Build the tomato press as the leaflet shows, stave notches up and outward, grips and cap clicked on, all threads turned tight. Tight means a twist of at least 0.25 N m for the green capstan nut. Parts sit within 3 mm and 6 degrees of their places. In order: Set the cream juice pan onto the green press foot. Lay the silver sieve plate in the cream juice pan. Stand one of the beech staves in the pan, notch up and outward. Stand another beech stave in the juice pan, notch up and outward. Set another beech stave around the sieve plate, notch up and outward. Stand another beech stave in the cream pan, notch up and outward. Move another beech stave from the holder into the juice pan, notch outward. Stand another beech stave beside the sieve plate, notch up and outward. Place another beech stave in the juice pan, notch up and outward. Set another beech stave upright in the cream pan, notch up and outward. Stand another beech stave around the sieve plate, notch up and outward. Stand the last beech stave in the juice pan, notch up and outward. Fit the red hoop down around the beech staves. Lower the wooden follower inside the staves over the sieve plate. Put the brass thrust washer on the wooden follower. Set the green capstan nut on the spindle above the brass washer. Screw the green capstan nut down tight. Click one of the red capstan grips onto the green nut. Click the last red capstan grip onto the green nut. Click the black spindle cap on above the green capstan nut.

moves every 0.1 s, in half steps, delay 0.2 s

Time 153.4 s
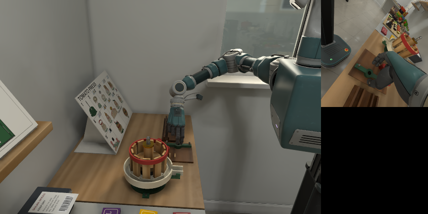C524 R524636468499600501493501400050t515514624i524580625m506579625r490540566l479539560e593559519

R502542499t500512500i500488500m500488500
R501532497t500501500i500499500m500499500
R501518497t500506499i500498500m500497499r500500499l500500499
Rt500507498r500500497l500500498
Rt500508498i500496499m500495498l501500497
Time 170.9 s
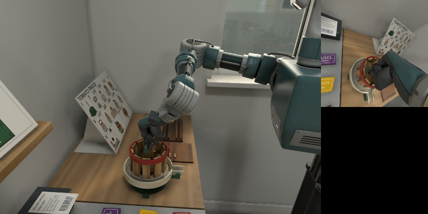C524 R492604404500600500423500563000t521544580i519537619m506543574r490540566l478539560e532541467

hold
R503500498i498509504
R513500498
R520490501i498509504
R520470501
R516452502
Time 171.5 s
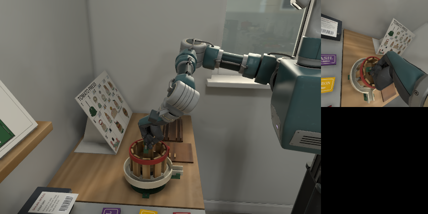C524 R493604404499600500422499563000t521544580i518541621m506543574r490540566l478539560e532541467

R512448499i500502501
R506462498
R503482498
hold
hold
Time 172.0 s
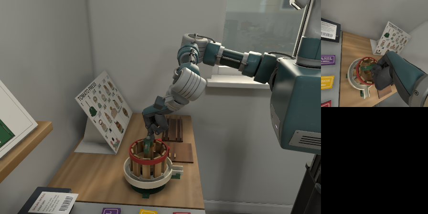C524 R496594404499600500423499563000t521544580i518548624m506543574r490540566l478539560e533536468

Rt500500502i499503501m500500501
Rt499498518i499517504m500501512
Rt496481538i501534504m499515535
Rt495458540i502547500m499537546
Rt495449523i505539496m501557535l501500500
Rt498464505i506525495m502546515
